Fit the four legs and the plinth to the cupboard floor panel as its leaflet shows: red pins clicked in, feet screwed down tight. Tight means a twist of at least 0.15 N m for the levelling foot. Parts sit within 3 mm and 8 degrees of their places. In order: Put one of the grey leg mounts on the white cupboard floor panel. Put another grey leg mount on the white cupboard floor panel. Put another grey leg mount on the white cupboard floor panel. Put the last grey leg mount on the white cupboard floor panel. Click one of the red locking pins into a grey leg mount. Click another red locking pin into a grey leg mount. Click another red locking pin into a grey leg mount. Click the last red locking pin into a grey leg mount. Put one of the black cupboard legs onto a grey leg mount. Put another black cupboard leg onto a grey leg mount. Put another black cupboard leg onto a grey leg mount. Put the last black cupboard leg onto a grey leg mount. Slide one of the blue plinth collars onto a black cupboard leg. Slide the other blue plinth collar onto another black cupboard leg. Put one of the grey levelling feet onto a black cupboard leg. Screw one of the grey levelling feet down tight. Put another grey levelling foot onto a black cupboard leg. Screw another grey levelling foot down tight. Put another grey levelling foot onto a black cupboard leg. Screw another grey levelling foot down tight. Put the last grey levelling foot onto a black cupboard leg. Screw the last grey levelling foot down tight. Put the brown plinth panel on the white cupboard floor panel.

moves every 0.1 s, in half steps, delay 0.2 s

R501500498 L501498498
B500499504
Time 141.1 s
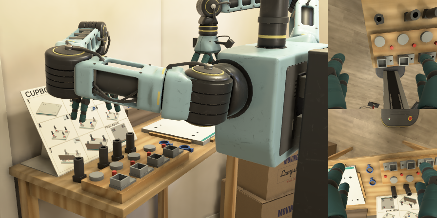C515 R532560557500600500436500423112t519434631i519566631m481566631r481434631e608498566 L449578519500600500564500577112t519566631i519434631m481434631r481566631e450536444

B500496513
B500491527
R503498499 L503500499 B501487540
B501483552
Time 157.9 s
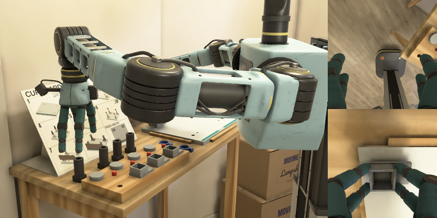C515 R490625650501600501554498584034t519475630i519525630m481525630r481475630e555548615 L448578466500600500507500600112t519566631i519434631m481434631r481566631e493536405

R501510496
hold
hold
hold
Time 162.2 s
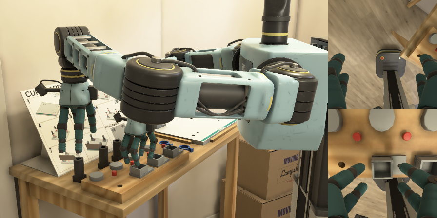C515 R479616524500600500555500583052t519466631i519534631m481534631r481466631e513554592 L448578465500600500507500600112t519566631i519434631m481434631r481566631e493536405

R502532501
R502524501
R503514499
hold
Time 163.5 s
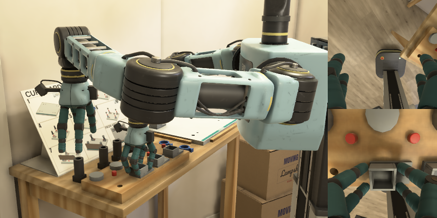C515 R479624524500600499555501583042t519471631i519530631m481530631r481471631e514557592 L448578465500600500507500600112t519566631i519434631m481434631r481566631e493536405

Rt500504499i500494499m500494499r500505499
R502500501t500514495i500479494m500479494r500520494
Rt500524490i500465486m500467486r500533486
R502496501t500525490i500462483m500463483r500537483
R503476499m500463482
R503450503i500462482r500535483
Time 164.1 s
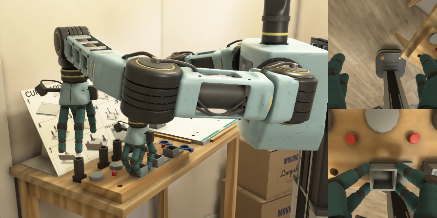C515 R479624524500600499555501583034t519476630i519527631m481526631r481475630e514557592 L448578465500600500507500600112t519566631i519434631m481434631r481566631e493536405

R507426516
R515416538
R529424574
R542444608
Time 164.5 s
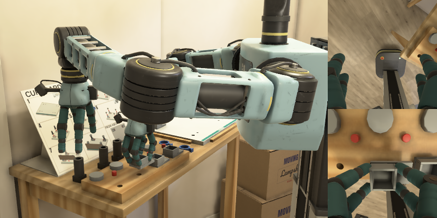C515 R479615526499600499555501583034t519476630i519527631m481526631r481476630e514555593 L448578465500600500507500600112t519566631i519434631m481434631r481566631e493536405

R554468631
R560484639
R564494639
R567496637
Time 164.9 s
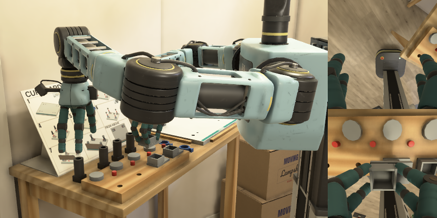C515 R486606544499600499555502583034t519476630i519527631m481526631r481476630e528549606 L448578465500600500507500600112t519566631i519434631m481434631r481566631e493536405

R569498636
R572498635
R575498632
R578498631e642484487
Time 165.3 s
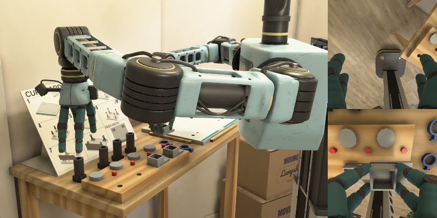C515 R498605569499600499555502583034t519476630i519527631m481526631r481476630e556546615 L448578465500600500507500600112t519566631i519434631m481434631r481566631e493536405

R580498630
R584500627
R587506624
R588514622e592486456
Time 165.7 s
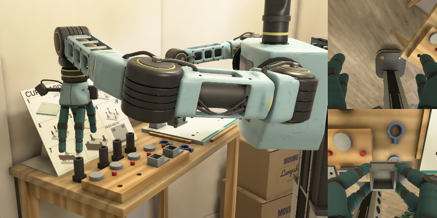C515 R511605592499600499555502583034t519476630i519527631m481526631r481476630e582542614 L448578466500600500507500600112t519566631i519434631m481434631r481566631e493536405

R585528612e574492460
R578542599e548496469
R562556573e529498481
R543566549e507500494
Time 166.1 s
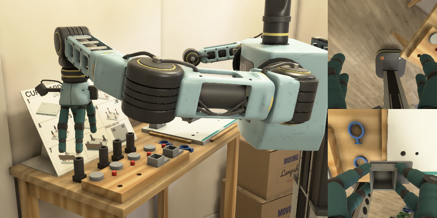C515 R526608613499600498555502583034t519476630i519527631m481526631r481476630e600540606 L448578465500600500507500600112t519566631i519434631m481434631r481566631e493536405

R525564525e499502502
R511554511e491502507
R504532501e491500507
Re497502503
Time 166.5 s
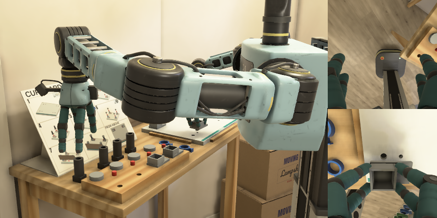C515 R532620621500600499555501583034t519476630i519527631m481526631r481476630e603540604 L448578466500600500507500600112t519566631i519434631m481434631r481566631e493537405

hold
hold
hold
hold
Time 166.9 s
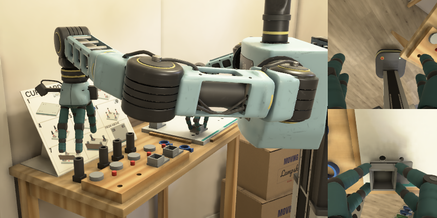C515 R533623622500600499555501583034t519476630i519527631m481526631r481476630e602540605 L448578466500600500507500600112t519566631i519434631m481434631r481566631e493536405

R497498501501498498500
R494498504
R490500505501498498500
R490500505503498499500
R490500505503498499500
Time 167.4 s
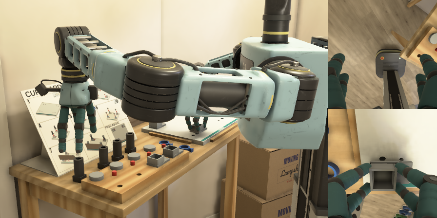C515 R532623622500600499554500584034t519476630i519527631m481526631r481476630e601541605 L448578465500600500507500600112t519566631i519434631m481434631r481566631e493536405

R490500505
R490502505
R492504503
R497504501t500522492
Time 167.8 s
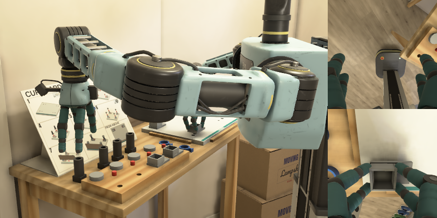C515 R530623623501600500554499584034t519476630i519527631m481526631r481476630e599541607 L448578466500600500507500600112t519566631i519434631m481434631r481566631e493536405

R500506500
R501510498
R501512498
R501512498
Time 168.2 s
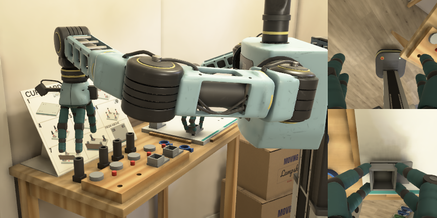C515 R529624624501600500554499584034t519476630i519527631m481526631r481476630e598541607 L448578466500600500507500600112t519566631i519434631m481434631r481566631e493536405

R503512499
R503512499
hold
hold
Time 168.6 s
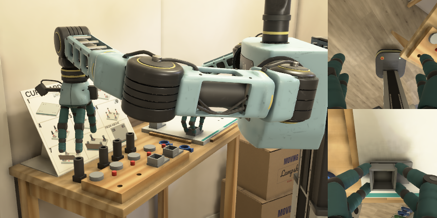C515 R528627624501600500554499584034t519476630i519527631m481526631r481476630e596541608 L448578465500600500507500600112t519566631i519434631m481434631r481566631e493536405

hold
Rt500519494i500467486m500467486r500530487
R501498498t500508498i500485496m500485496r500513496
Rt500499500i500501500m500501500r500499500
R501496498t500497500i500503500m500503500r500497500
Rt500496500i500505500m500505500r500496500
R501490498t500492500i500507500m500507500r500493500
R503470497r500493500
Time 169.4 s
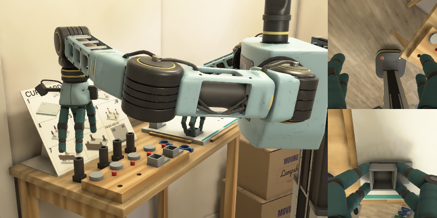C515 R529627624501600500554499584038t519474630i519529631m481528631r481473630e596541608 L448578466500600500507500600112t519566631i519434631m481434631r481566631e493536405

R500448494i500503500m500503500e516500491
R487430478e508502495
R471422454e497504501
R451430423e473504513
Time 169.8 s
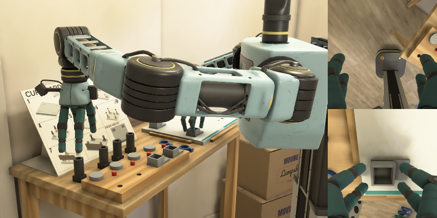C515 R528623624501600501554499584051t519467630i519534631m481534631r481467630e598541607 L448578466500600500507500600112t519566631i519434631m481434631r481566631e493536405

R434444399e452506524
R424462380t500500501r500500501e431512533
R424474370
R430480366
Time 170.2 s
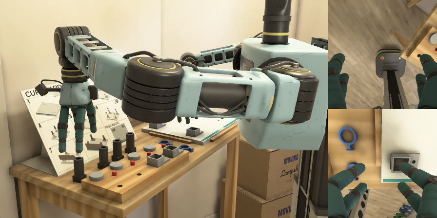C515 R521611613501600501554499584052t519466630i519534631m481534631r481466630e595541609 L448578465500600500507500600112t519566631i519434631m481434631r481566631e493536405

R435484363497502501500
R438484360
R442486357
R447486355
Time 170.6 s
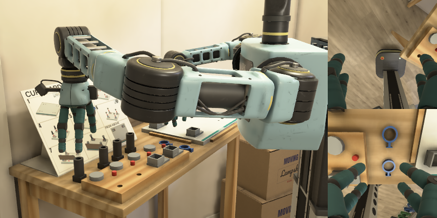C515 R508607590501600501554498584052t519466631i519534631m481534631r481466631e579543614 L448578466500600500507500600112t519566631i519434631m481434631r481566631e493536405

R453490355
R460498360499500502500
R466510371e368512464
R475530394e394512463
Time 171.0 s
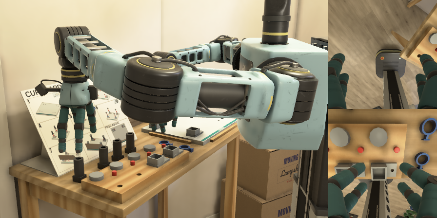C515 R497605566501600501554499584052t519466631i519534631m481534631r481466631e555546615 L448578466500600500507500600112t519566631i519434631m481434631r481566631e493536405

R484546421
R493554452497502501500
R498552478
R502534494
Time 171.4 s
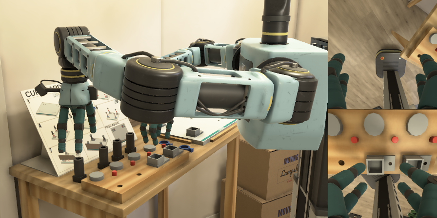C515 R492609546501600501555498584052t519466631i519534631m481534631r481466631e534548609 L448578465500600500507500600112t519566631i519434631m481434631r481566631e493536405

R503516499
hold
hold
hold
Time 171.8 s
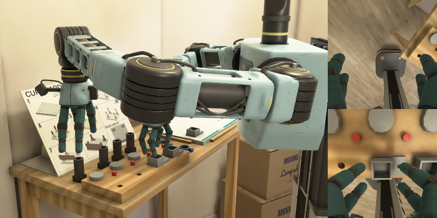C515 R492616544501600500555499583052t519466631i519534631m481534631r481466631e532551607 L448578465500600500507500600112t519566631i519434631m481434631r481566631e493536405

R501508498
R501518498499500502500
R503530499
R503536499
R503532499
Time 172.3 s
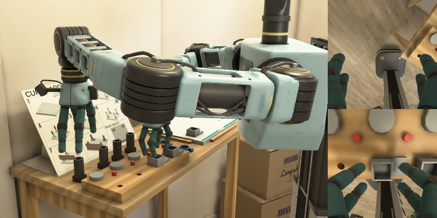C515 R491617543500600500555500583052t519466631i519534631m481534631r481466631e532552607 L448578465500600500507500600112t519566631i519434631m481434631r481566631e493536405

R501524498
R503514499
hold
hold
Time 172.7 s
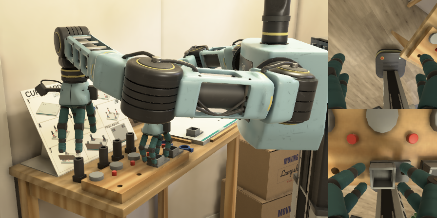C515 R491623543500600500555500583052t519466631i519534631m481534631r481466631e532554607 L448578465500600500507500600112t519566631i519434631m481434631r481566631e493536405

hold
Rt500505500i500495500m500495500r500505500
hold
Rt500505500m500495500r500505500
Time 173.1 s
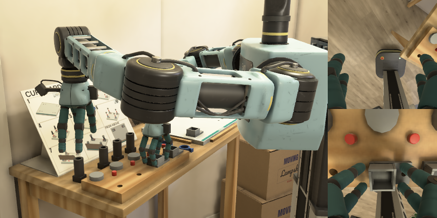C515 R492624543500600500555500583052t519466631i519534631m481534631r481466631e532554607 L448578465500600500507500600112t519566631i519434631m481434631r481566631e493536405

Rt500506500i500495500m500495500r500505500
Rt500506500i500495500m500495500r500506500
Rt500506500m500495500
Rt500500499i500501500m500501500r500502500
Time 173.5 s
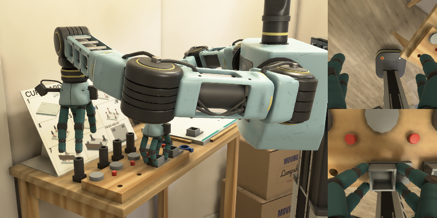C515 R492624543500600500555500583040t519473631i519529631m481528631r481472631e532554607 L448578465500600500507500600112t519566631i519434631m481434631r481566631e493536405

Rt500510497i500485497m500485497r500515496
Rt500519493i500471490m500471489r500529489
Rt500526489i500461482m500461481r500538481
R501496498
R501482498r500536482
R503464499i500462482
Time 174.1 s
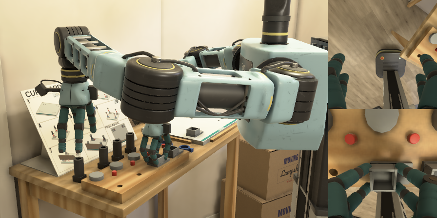C515 R492624543500600500555500583034t519477630i519527631m481526631r481476631e532554607 L448578465500600500507500600112t519566631i519434631m481434631r481566631e493536405

R502448501
R503440499
R503440499
R501448498
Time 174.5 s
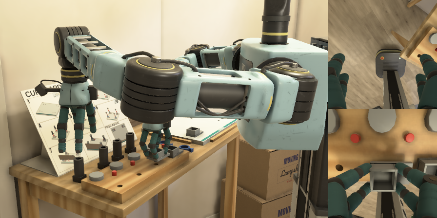C515 R491618543500600500555500583034t519477630i519527631m481526631r481476631e532552607 L448578465500600500507500600112t519566631i519434631m481434631r481566631e493536405

R500466500
hold
hold
R503498499
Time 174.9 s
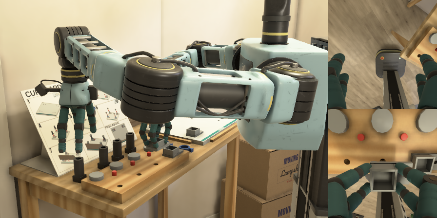C515 R491610543500600500555500583034t519477630i519527631m481526631r481476631e533550608 L448578465500600500507500600112t519566631i519434631m481434631r481566631e493536405

hold
B500499499
B503493493
B507481481
B512467467
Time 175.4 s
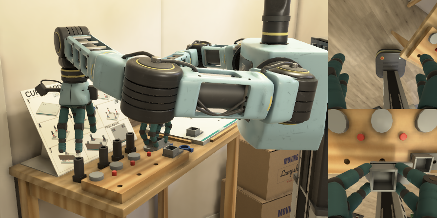C515 R492609544500600500555500583034t519477630i519527631m481526631r481476631e533549608 L448578466500600500507500600112t519566631i519434631m481434631r481566631e493536405

B516455456
B519447447
Rt500523491m500462481 B519442443
B519442442
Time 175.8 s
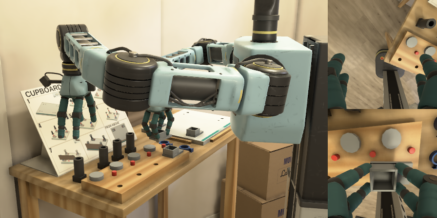C515 R494609568500600500564500577034t519477630i519527631m481526631r481476631e540549624 L442578494500600500517500598112t519566631i519434631m481434631r481566631e482536426

B518446445
B516453452
B513463463
B509476476
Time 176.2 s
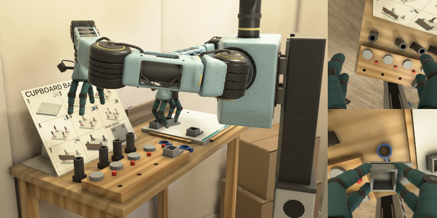C515 R503610605500600500576500565034t519477630i519527631m481526631r481476631e557549653 L440578542500600500533500594112t519566631i519434631m481434631r481566631e468536466

B504489489
hold
hold
hold
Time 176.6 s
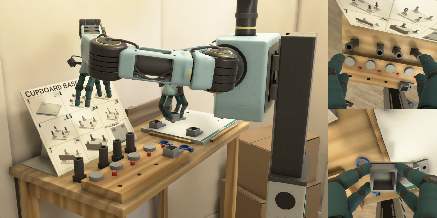C515 R508610619500600499579501561034t519477630i519527631m481526631r481476631e567549666 L441578559500600499539501592112t519566631i519434631m481434631r481566631e464536486

hold
hold
hold
hold
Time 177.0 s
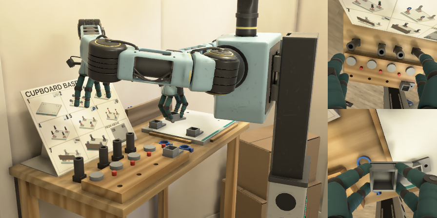C515 R507609618500600500579500561034t519477630i519527631m481526631r481476631e567549665 L441578558500600500539500592112t519566631i519434631m481434631r481566631e464536486

hold
hold
hold
hold
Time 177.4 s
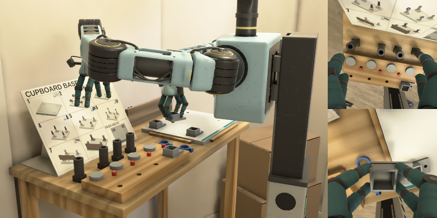C515 R507609618500600500579500561034t519477630i519527631m481526631r481476631e567549666 L441578558500600500539500592112t519566631i519434631m481434631r481566631e464536486

R506498524500520500500
R511498549500542500500
R518498580500568500500
R522498599500582500500
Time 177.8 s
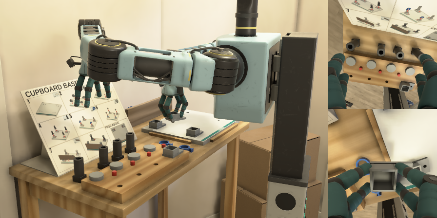C515 R508609620500600500583500556034t519477630i519527631m481526631r481476631e568549666 L441578558500600500539500592112t519566631i519434631m481434631r481566631e464536486

R522498609500590500500
R522498614503592499500
R520496613503594499500
R521496611503594499500
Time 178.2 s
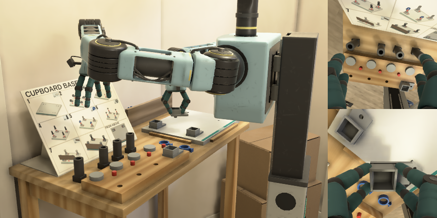C515 R511609637500600499600501510034t519477630i519527631m481526631r481476631e581548666 L441578558500600500539500592112t519566631i519434631m481434631r481566631e464536486

R521496611502594501500
R522498614502594501500
R522498614502594501500
R523498612501594498500t500523492i500462481
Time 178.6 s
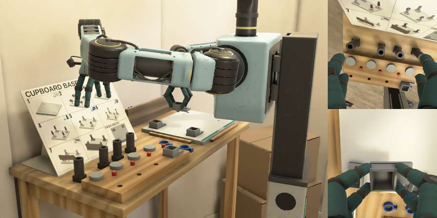C515 R514609658500600500588500453034t519477630i519527631m481526631r481476631e590547665 L441578558500600500539500592112t519566631i519434631m481434631r481566631e464536486

R523496612501594498500
R521496611503594499500
R521498611503594499500
R521502611502594501500
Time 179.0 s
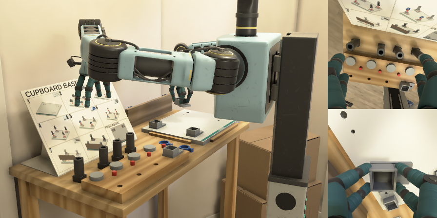C515 R519609679500600499548499412034t519476630i519527631m481526631r481476631e594546665 L441578558500600500539500592112t519566631i519434631m481434631r481566631e464536486

R519510610502594501500
R519520606503594499500
R517538590503590499500e460508508
R513554572503580499500
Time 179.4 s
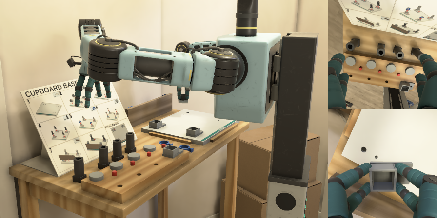C515 R522610699500600499492499400034t519476630i519527631m481526631r481476631e592547665 L441578558500600500539500592112t519566631i519434631m481434631r481566631e464536486

R509558544504558500500
R505554519504536500500
R501534503
R500516496502506501500
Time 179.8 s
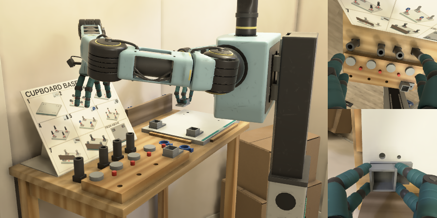C515 R525619711500600499449499414034t519476630i519526631m481526631r481476631e585548666 L441578558500600500539500592112t519566631i519434631m481434631r481566631e464536486

hold
hold
hold
hold
hold
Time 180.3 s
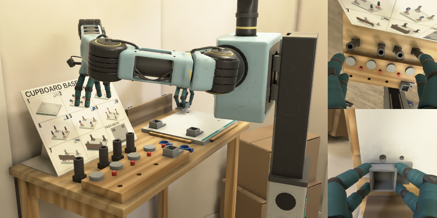C515 R524623711500600500445500417034t519476630i519526631m481526631r481476631e584550666 L441578558500600500539500592112t519566631i519434631m481434631r481566631e464536486

R503498497
R507498494
R510498491499498502500
R513498490
R513500488499498502500
R513500488499498502500
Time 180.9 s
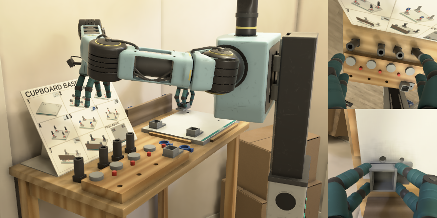C515 R525623711500600500445500416034t519476630i519526631m481526631r481476631e585549666 L441578558500600500539500592112t519566631i519434631m481434631r481566631e464536486

R513502490
R513502490
R512502492
R509502493
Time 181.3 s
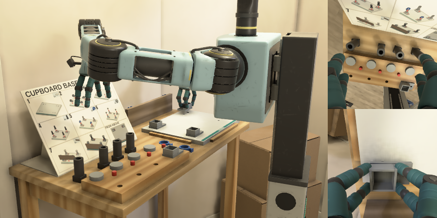C515 R527623709499600499446499416034t519476630i519526631m481526631r481476631e588549666 L441578558500600500539500592112t519566631i519434631m481434631r481566631e464536486

R506506496
R501508496
R501510496
R501510496
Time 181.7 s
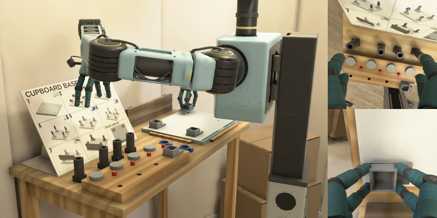C515 R529625709499600499446499416034t519476630i519526631m481526631r481476631e590549665 L441578558500600500539500592112t519566631i519434631m481434631r481566631e464536486

R501512496
R501514498
R501510498
hold
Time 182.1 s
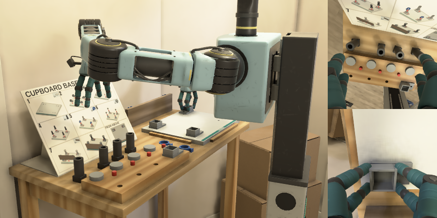C515 R529627708499600499446499416034t519476630i519526631m481526631r481476631e589549665 L441578558500600500539500592112t519566631i519434631m481434631r481566631e464536486

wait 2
Rt500519494i500467485m500466484r500531486
R501498498t500508498i500485496m500485496r500514496
R501496498t500499500i500501500m500501500r500499500
Rt500497500i500503500m500503500r500497500
R501494498t500496500i500505500m500505500r500496500
R501490498t500492500i500507500m500507500r500492500
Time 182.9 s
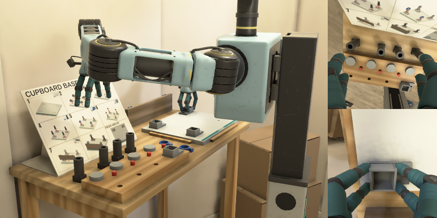C515 R529628708499600499446499416037t519475631i519528631m481527631r481474631e589550665 L441578558500600500539500592112t519566631i519434631m481434631r481566631e464536486

R501470496
R501446492500496500500i500503500m500504500r500495500
R495426468500476500500m500501500
R487420439500452500500
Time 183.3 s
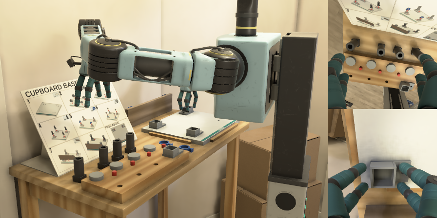C515 R529625708499600499446499416051t519467631i519534631m481534631r481467631e589549665 L441578558500600500539500592112t519566631i519434631m481434631r481566631e464536486

R478432401500430500500
R474450374500418500500
R471468354498412499500
R469480347498410499500
